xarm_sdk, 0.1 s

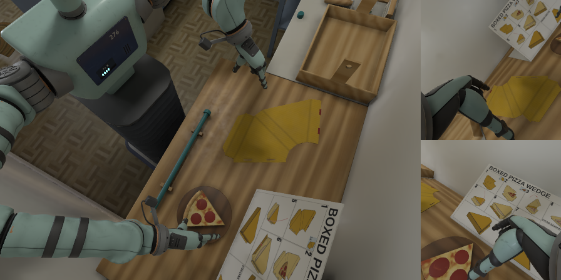R 610 -235 925, 8 39 -92, 96 22 18, 61, tips 13 -11 103, 13 89 104, 5 37 62. L 492 168 1045, 0 0 -100, -100 0 0, 61, tips 13 11 103, 13 -89 104, 5 -37 63. Base. Camera 661 -183 1548, -27 25 -93, 80 59 -8
right.set_servo_cartesian([609.6, -234.8, 924.8, 168.9, -20.7, 107.1])
right.set_gripper_position(640)
right.move_thumb(12.7, -10.6, 103.2)
right.move_index(13.2, 88.8, 103.9)
right.move_middle(5.3, 36.6, 62.4)
left.set_servo_cartesian([491.8, 167.7, 1044.7, 179.9, 0.0, -90.0])
left.set_gripper_position(642)
left.move_thumb(12.7, 10.6, 103.2)
left.move_index(13.2, -88.9, 103.9)
left.move_middle(4.7, -36.8, 62.9)
base.move(0.0, 0.0, 0.0)

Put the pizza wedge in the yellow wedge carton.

right.set_servo_cartesian([580.9, -250.2, 897.1, 176.0, -23.3, 109.0])
right.set_gripper_position(639)
right.move_thumb(12.6, -10.3, 103.3)
right.move_index(13.8, 89.0, 104.3)
right.move_middle(5.4, 36.9, 62.8)
left.set_servo_cartesian([491.6, 167.9, 1044.8, 179.8, 0.0, -89.9])
left.set_gripper_position(639)
left.move_thumb(12.7, 10.3, 103.3)
left.move_index(13.8, -89.0, 104.3)
left.move_middle(4.7, -36.9, 62.8)
base.move(0.0, 0.1, 0.0)
